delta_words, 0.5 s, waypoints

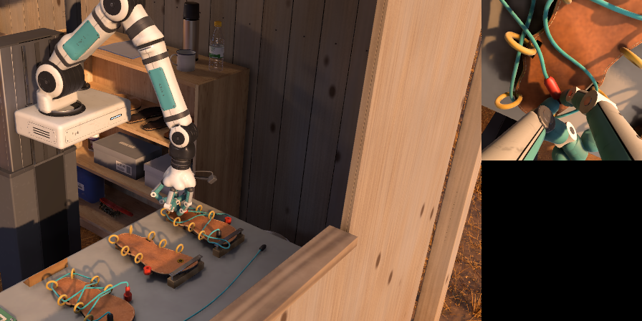R -137 923 1570, -6 100 -3, -81 -6 -58, 37, tips 0 25 106, 10 -3 148, 16 22 108, -16 22 108, -8 -6 147. Base. Camera 975, 3 43 90, 100 -7 0

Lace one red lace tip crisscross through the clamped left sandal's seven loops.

R right 1 down 7 tipnear 1 tipleft 2 close 1t500500501i496501498m500499500r500500500l502507499 B500500500
